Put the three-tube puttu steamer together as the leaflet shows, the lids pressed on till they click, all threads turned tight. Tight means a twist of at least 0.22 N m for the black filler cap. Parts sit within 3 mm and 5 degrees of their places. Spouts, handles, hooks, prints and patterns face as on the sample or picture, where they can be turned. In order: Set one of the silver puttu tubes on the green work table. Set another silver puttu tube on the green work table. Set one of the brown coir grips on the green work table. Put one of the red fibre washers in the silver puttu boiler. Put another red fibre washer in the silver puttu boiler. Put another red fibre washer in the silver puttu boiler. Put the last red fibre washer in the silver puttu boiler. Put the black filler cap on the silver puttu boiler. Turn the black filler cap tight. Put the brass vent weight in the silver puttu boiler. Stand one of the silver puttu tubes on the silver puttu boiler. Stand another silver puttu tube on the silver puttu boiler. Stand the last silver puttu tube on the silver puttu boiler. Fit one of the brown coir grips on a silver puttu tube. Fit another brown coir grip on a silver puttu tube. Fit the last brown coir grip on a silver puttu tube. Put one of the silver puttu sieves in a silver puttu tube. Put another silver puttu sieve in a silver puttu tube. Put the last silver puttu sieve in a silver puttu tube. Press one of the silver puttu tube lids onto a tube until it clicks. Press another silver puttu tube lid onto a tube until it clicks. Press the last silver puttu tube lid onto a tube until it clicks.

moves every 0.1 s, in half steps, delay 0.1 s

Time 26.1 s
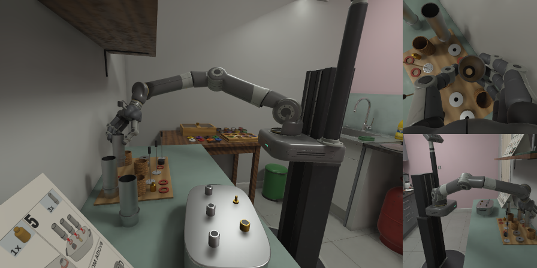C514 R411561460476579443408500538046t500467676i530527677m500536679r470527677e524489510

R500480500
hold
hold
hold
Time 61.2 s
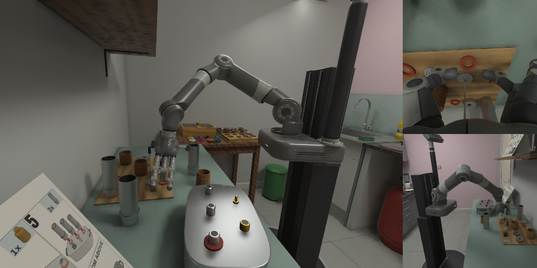C514 R466596437487599493514495401048t500463657i530625657m500535660r470625657e529475504

R500526502e492514501
R500518500e494510499
R502510500e496506500
hold
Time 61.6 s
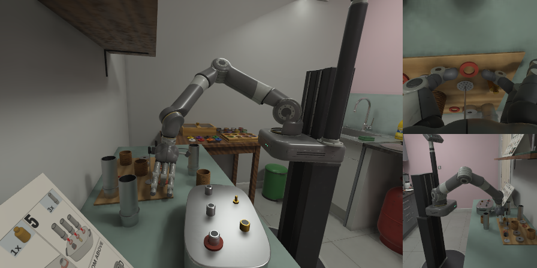C514 R466603437487599493514495401048t500463657i530625657m500535660r470625657e527479504

Rt500500501
R500502500
Rt500504501m500496500
Rt500511501m500488500
Rm500488500
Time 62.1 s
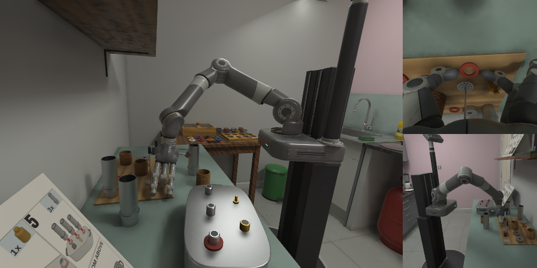C514 R466603437487599493514495401044t500465657i530625657m500533660r470625657e527479504

Rt500502500m500499499
Rt500502499i500497502m500498498r500497502
Ri500493506m500496497r500494506
Ri500493506r500493506
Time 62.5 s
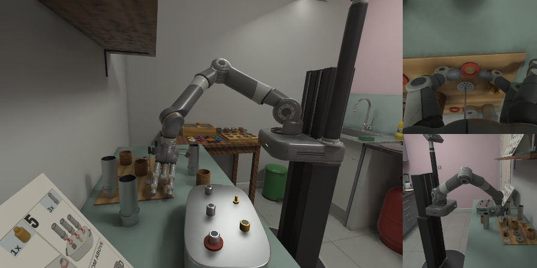C514 R466603437487599493514495401034t500470657i530623658m500527660r470623658e527479504

Rt500503499i500493506m500495498r500492506
Rt500504499i500492506m500494498r500492506
Ri500492506m500493497r500492506
Rt500505499i500492505r500492505
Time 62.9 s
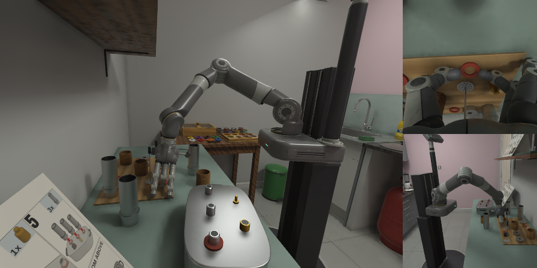C514 R466603437487599493514495401034t500470657i530615665m500527660r470614666e527479504

R500496500i500492505m500492497r500492505
R500488502i500492505r500492505
R500482502i500492505r500492505
R500476500t500503499i500492505m500495499r500492504
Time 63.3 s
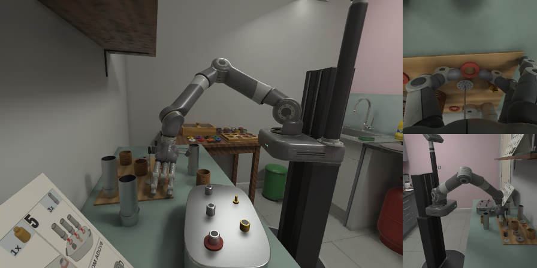C514 R466601437487599493514494401033t500471658i530608669m500527660r470604672e527478505

R500466500t500502499i500492504m500497499r500497501
R500456500i500497502r500502499
R502452500i500502499r500506497
R502456500i500504498m500497499r500506497
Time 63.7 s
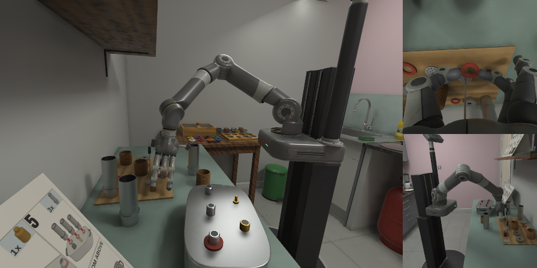C514 R466593437487599493514495401032t500471657i530602673m500526659r470601673e530474505

R500472498t500502500i500504498
Ri500503498r500503498
hold
Rt500502499
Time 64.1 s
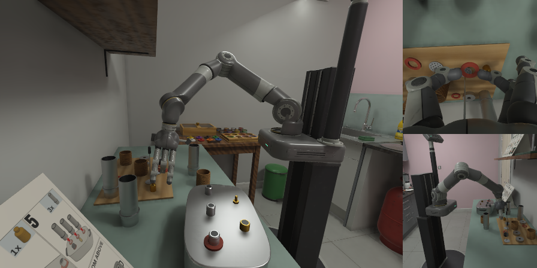C514 R466588436487599493514495401031t500472658i530606671m500526659r470606671e532470505

R502498498i500501499m500497499
R509488485500508500500
R517474470500518500500e506482483
R526462455500524500500e509472473
R529454449500530500500t500503499i500498501m500496499r500499501e512464463
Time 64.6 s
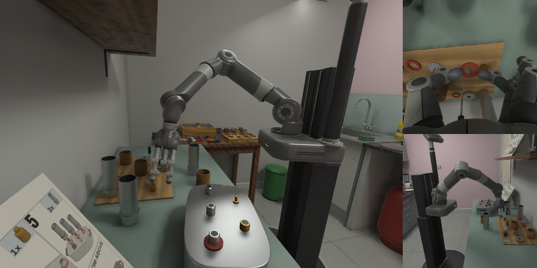C514 R468585433487599494507495400031t500472658i530607670m500526659r470607670e533468503

R531448449502534500500i500496503m500495499r500496502e516462458
R529446451502534500500t500504498i500493504m500494498r500494503
R529446453500534500500i500492504m500493498r500494503
R528448455500534500500t500505498i500493503m500493497r500493503
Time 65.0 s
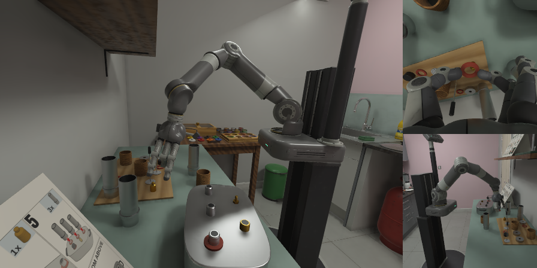C514 R474574422485599498482495402031t500472658i530603672m500526660r470603672e537460494

R530452457500534500500i500495502r500494503
R532456457500536498500i500497502m500492497
R534464454500536498500r500497501
R537472450500534500500
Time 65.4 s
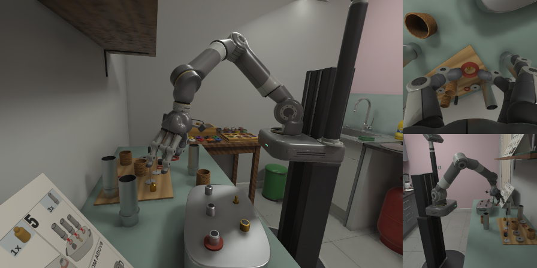C514 R481563412485599502456495410031t500472658i530596675m500526660r470596675e541453485

R539480450500534500500e506490463
R541488450500534500500
R541494448500534500500
R541496444500534500500
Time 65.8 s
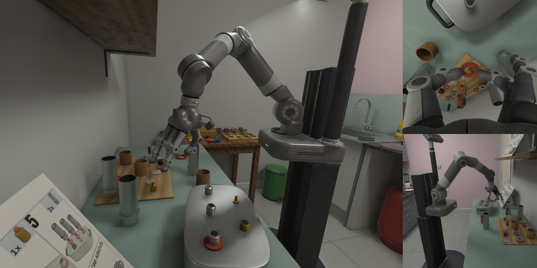C514 R490558401486599506433495426031t500472658i530596676m500526660r470594676e543450476

R541496444500534500500
R539500444498534500500
R538502442498534500500
R536502438500536500500e489516451
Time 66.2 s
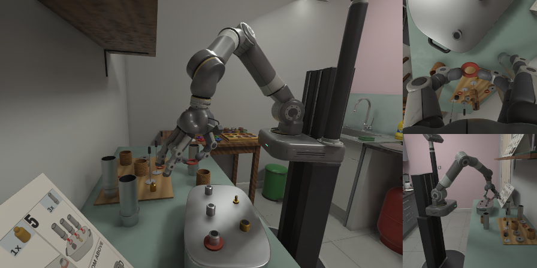C514 R499558389488599509416495446031t500472658i530595676m500526660r470594676e544450465

R536506434500536498500
R533510432500534500500
R531512431500532500500
R531516431498532500500
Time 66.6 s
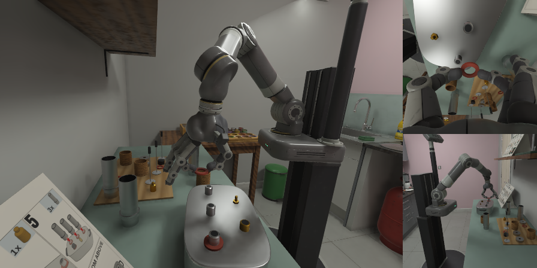C514 R507559374491599512404495472031t500472658i530595676m500526660r470594676e541454453

R524518437498528500500
R519516450500520500500
R511508471498510500500
hold
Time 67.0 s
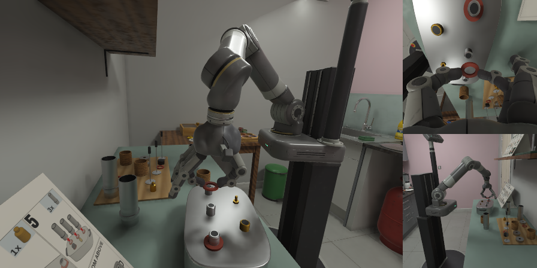C514 R513563360494599514400495493031t500472658i530595676m500526660r470594676e540460440

Rt500504498i500499500m500495498
R500500502500500500500t500503499i500503498m500497499r500504499
Ri500507496r500508497
R500502500i500509496r500509496
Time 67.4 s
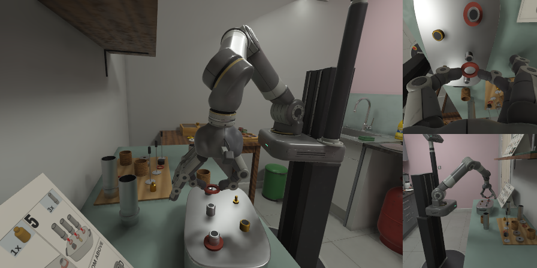C514 R513563359494599513400495494031t500472658i530595676m500526660r470595676e540460440

R500516500i500508496r500507496e490512499
R500534500
R500540500500502500500
R500532500i500502499r500502499
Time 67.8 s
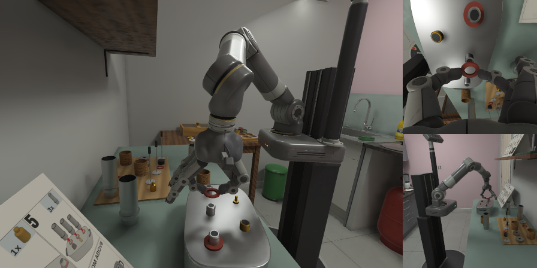C514 R513567359494599514400495494031t500472658i530605671m500526660r470605671e539462439

R502526500
R500522500
R498516502
R500514502
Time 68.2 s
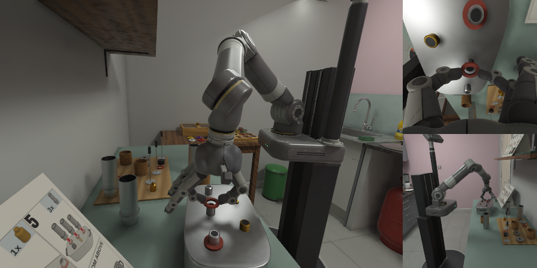C514 R513573359495599514400495495031t500472658i530607670m500526660r470607670e537465438

R500514500
R500516500
R500516500
R500514500
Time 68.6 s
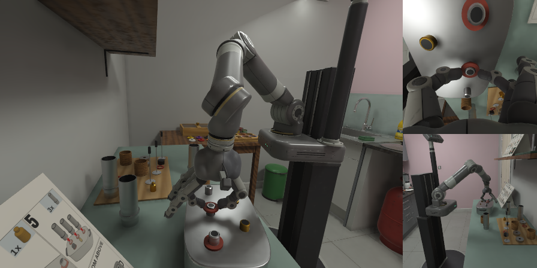C514 R513577359494599514400495495031t500472658i530607670m500526660r470607670e536466437

R500512500
R500512500
R500508500
hold
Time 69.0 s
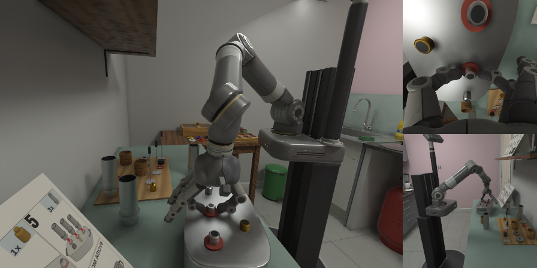C514 R513580359494599514400495495031t500472658i530607670m500526660r470607670e535468436

hold
Rt500502499m500497499
Rt500501500m500499500
Rt500499500m500501500
Rt500497500m500502500
Rt500496500m500504500
Rt500493500i500507496m500506500r500507496
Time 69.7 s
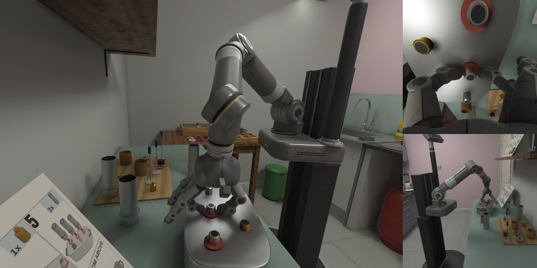C514 R513580359494599514400495495032t500472658i530607670m500527661r470607670e535468436

Ri500512492r500512492
Ri500513490r500513490
Ri500507494r500510492
Ri500505496r500507494
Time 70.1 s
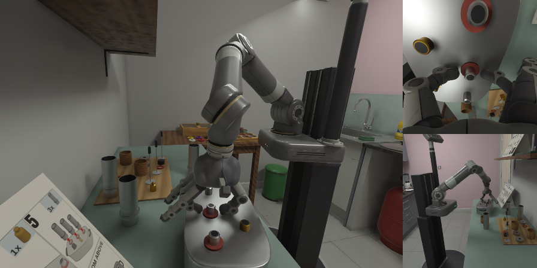C514 R513580359494599514400495495043t500466657i530617664m500532661r470617664e535468436

R500498502i500507494
R500482502500498500500i500508493r500502498
R500464502500496500500i500505496e507484511
R497456514500490500500r500501499e508478521
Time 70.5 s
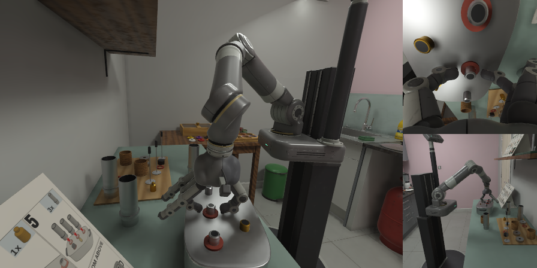C514 R513579359494599514400495495045t500465658i530622659m500533661r470623658e536467437

R491460531500482500500e507472533
R483466552500476500500e507468548
R479472566500470500500e508466559
R477480573502466500500e508468563
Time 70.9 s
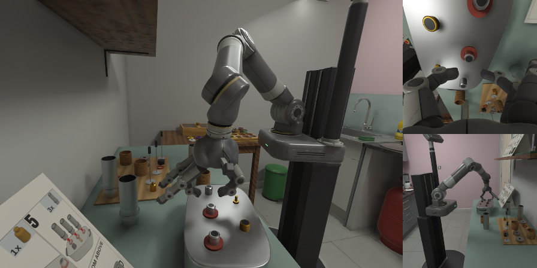C514 R511570366492599513402495482045t500465658i530624657m500533661r470624657e538461444

R475484575502464500500
R475488573500464498500
R475492573500464498500
R475494571502464500500
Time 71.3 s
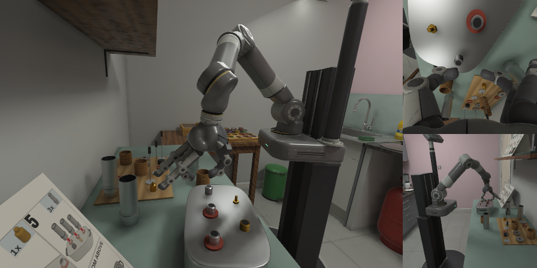C514 R506566382489599510411495455045t500465658i530624657m500533661r470624657e540454459

R475494569502466500500e512486559
R475494567502466500500e510490559
R475496567500464500500
R474496565500464498500
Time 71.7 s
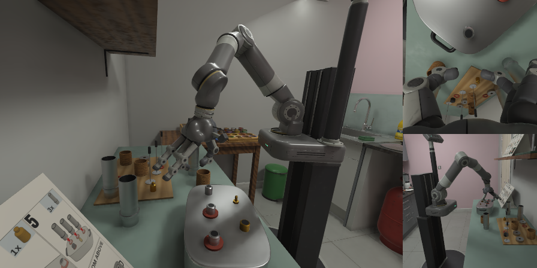C514 R500565397487599507427495432045t500465658i530624657m500533661r470624657e543450473

R474498565502464498500
R472498563502464500500
R472498563502464500500
R472498561500464500500e509506553
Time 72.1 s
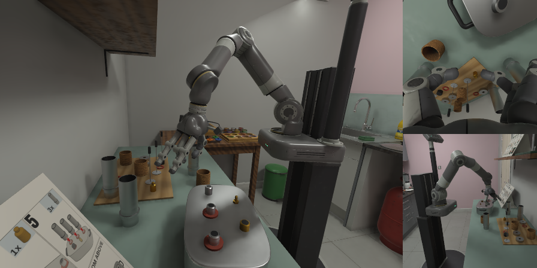C514 R494564412486599503449496414045t500465658i530624657m500533661r470624657e547448485

R470498559500466500500e505510554
R468498560500466500500
R466498558502464500500
R463498556502464500500
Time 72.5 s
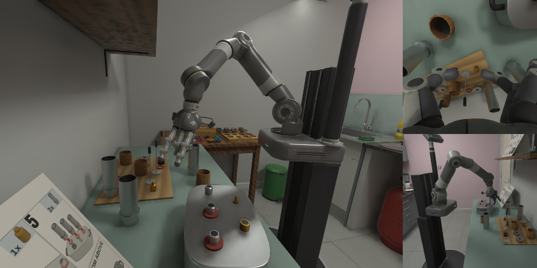C514 R487564425485599499475496403045t500465658i530624657m500533661r470624657e549450497

R461498556500464500500
R461500556500464500500
R461500556502464500500
R457502555502464500500e494528541
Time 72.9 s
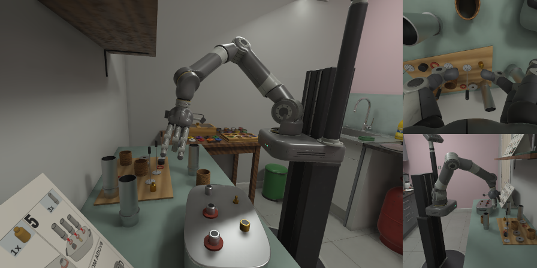C514 R479564438486599495503496400045t500465658i530624657m500533661r470624657e549454507

R455504555500464502500e490534541
R455510557500464502500
R457514557502464500500
R459518556502464500500
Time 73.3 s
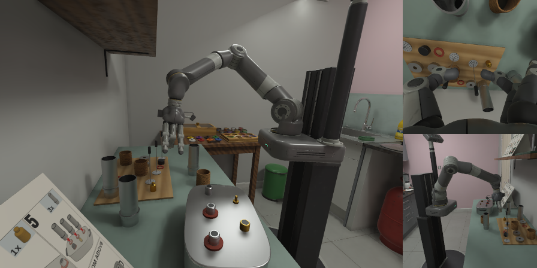C514 R469565450488599492531496405045t500465658i530624657m500533661r470624657e547460516

R462526558500464502500
R466536560500464502500
R468544558500464500500
R471554553502466500500e483552530
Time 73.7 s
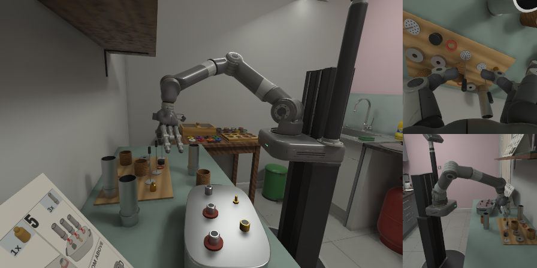C514 R461570463490599489557497418045t500465658i530624657m500533661r470624657e545469523

R477562549502466502500
R482558538500470502500
R487550527500478502500
R493528515500488502500
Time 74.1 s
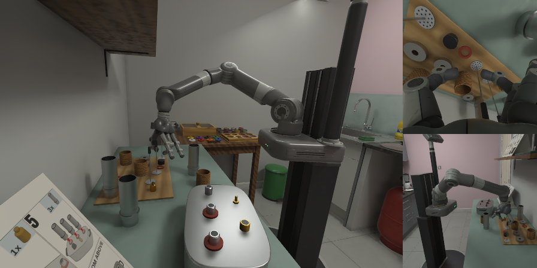C514 R455583474493599487576497435045t500465658i530624657m500533661r470624657e540480528

R498508504
hold
hold
R500520500t500498500m500502499
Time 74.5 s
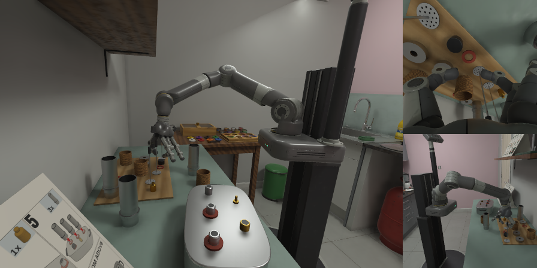C514 R454587476493599487580497440045t500465658i530624657m500533661r470624657e540483529

R500542500
R500548498
R500544498502500500500
R502538500e488524501
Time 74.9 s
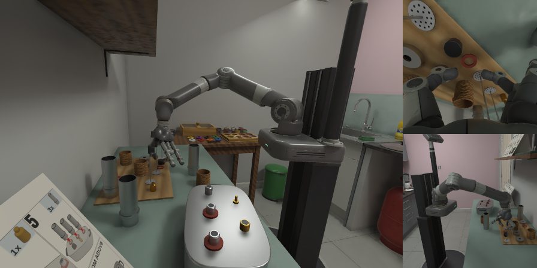C514 R454594476493599487580497439048t500463658i530624657m500534660r470624657e538486529

R500532500500500500500
R500526502
R500518500
R502510498
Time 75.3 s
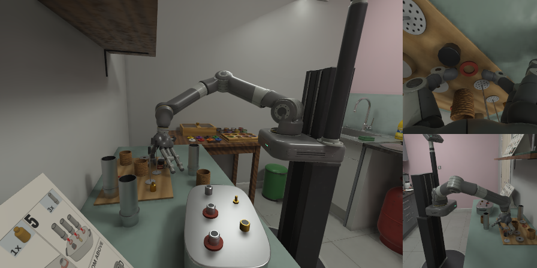C514 R454602476494599487579497439048t500463658i530624657m500535660r470624657e536491529

R500504500
Rt500500501
hold
Rt500504501m500496500
Rt500511501m500488500
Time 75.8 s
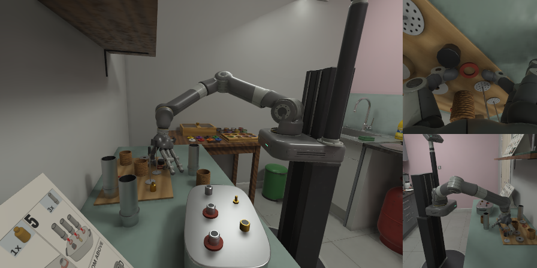C514 R454603476493599488579498439048t500464657i530624657m500535660r470624657e535491529

hold
Rm500493501
Rt500501500i500499501m500499499r500499501
Rt500502499i500495504m500497498r500495504
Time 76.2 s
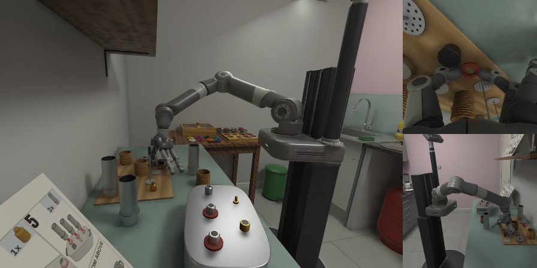C514 R454603476493599488579498439032t500471658i530624657m500527661r470624657e535491529

Ri500493506r500493506
Rt500503499i500493506m500496498r500493506
Ri500492506m500496499r500493505
Ri500495504r500492506
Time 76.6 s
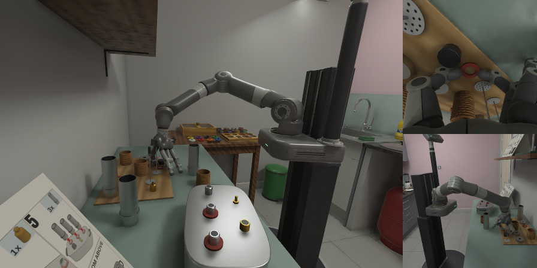C514 R454603476493599488579498439032t500471657i530618663m500527659r470617663e535491529

Rr500492505
R502496498i500497502
R502490498i500498501r500497502
R502482500
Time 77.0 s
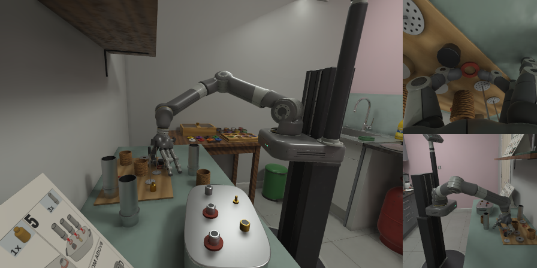C514 R454602475494599488579497439031t500472658i530612667m500526660r470609669e535491529

R502476502t500504499i500496502m500494498r500497502
R500464502i500494504r500494504
R500456500t500505498i500492505m500493497r500492504
R500452498t500504498i500492505m500495498r500492504
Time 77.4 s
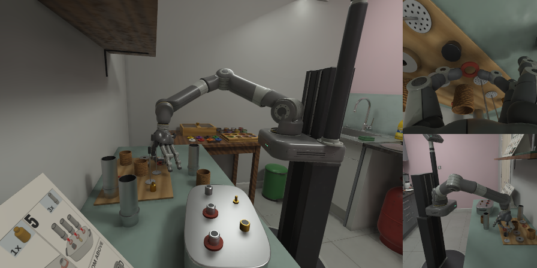C514 R454596476494599488579498439031t500472658i530608670m500526660r470605671e537488529

R500456498t500502499i500495502m500497499r500497502
R500474500i500499500r500502499e506492501
Ri500503498r500505497
R500500500i500504498r500505497
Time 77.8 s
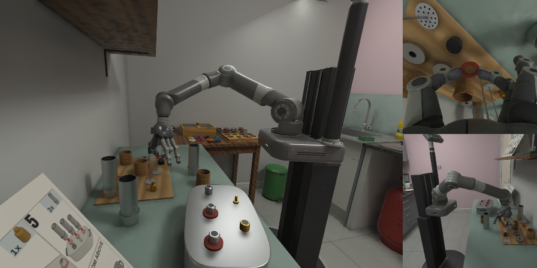C514 R455588476494599488579497439031t500472658i530602673m500526660r470601673e539483529

hold
R502496500500502500500i500503499r500503499
R516484496500510500500
R531470491500520500500
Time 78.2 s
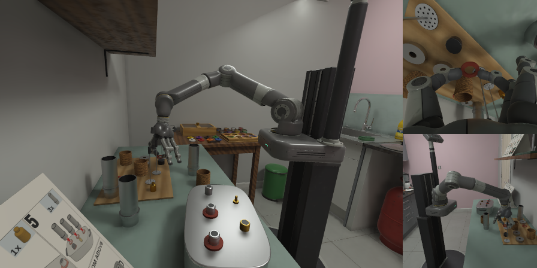C514 R455588475494599488578497438031t500472658i530607671m500526660r470607670e539483529

R536456482500528500500t500503499i500501499m500496499
R534448475500534500500r500499500
R529450467500536500500t500504498i500499501m500494498r500498501
R528456459500536498500i500495503r500496502e516460480
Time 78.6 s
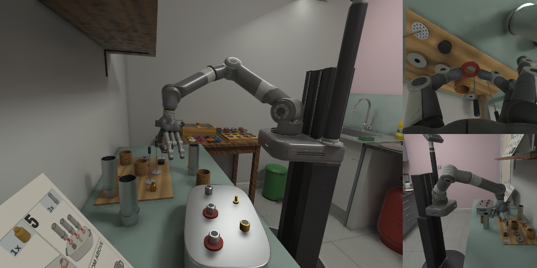C514 R462578471490599490562498421031t500472658i530608670m500526660r470606671e546473528

R524460455500534498500t500504498i500494503m500493497r500493504e512466477
R523466453500534498500t500505498i500497502m500492497e509466471
R523472451500536500500i500496502r500494503e507466469
R523476449500536500500i500495502r500496502
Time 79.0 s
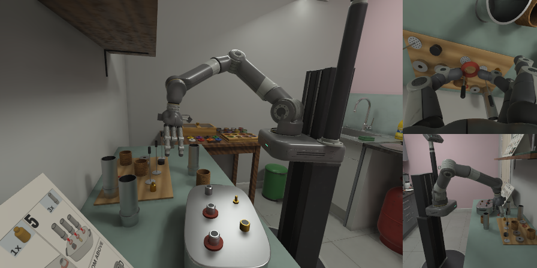C514 R468569461488599493538498408031t500472658i530603673m500526660r470600674e549464522

R525482449500536498500i500497501r500497501
R525486449500536498500i500497501r500497501
R525490451500534500500i500496502
R523490451498534500500
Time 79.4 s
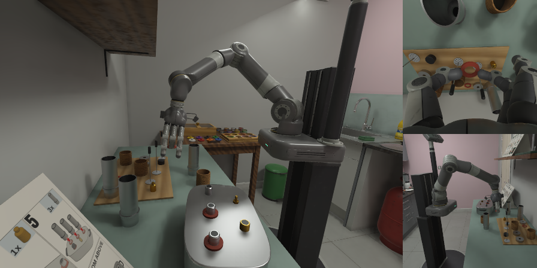C514 R473565450487599496511498401031t500472658i530598675m500526660r470596676e549457514

R525492451498536500500
R525494451500536500500e496484462
R525494451500534500500e494488462
R525496451500534500500e496488460
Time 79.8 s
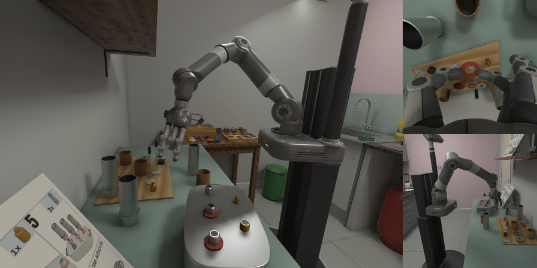C514 R479564439486599500483497402031t500472658i530595677m500526660r470595676e549453505

R525498451500536500500e494488458
R525496451500536500500e494490460
R525498451498536500500
R527498451498536498500
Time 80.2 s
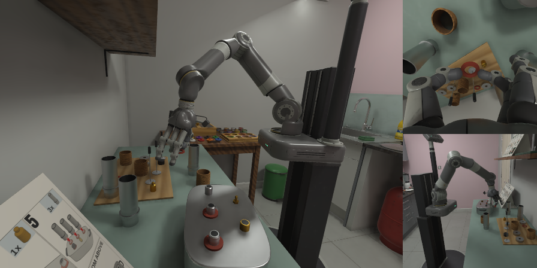C514 R484563428486599504456497410031t500472658i530595677m500526660r470595676e548450496

R527498451500534498500
R527498451500534500500
R527498451500536500500
R527500451500536500500
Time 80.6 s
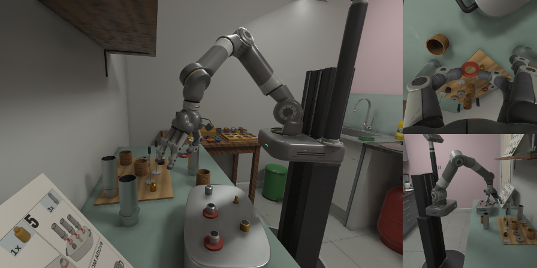C514 R491563417488599507433497426031t500472658i530595677m500526660r470595676e547448486

R527500449500534500500
R529498451500536500500e490504463
R531498449500536500500
R533496450500534500500
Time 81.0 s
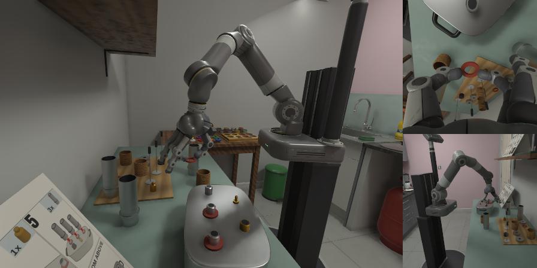C514 R497563406491599511415498448031t500472658i530595677m500526660r470595676e545449477

R540492454498534500500
R544486455498536500500
R543494451500536500500
R537506446500534500500
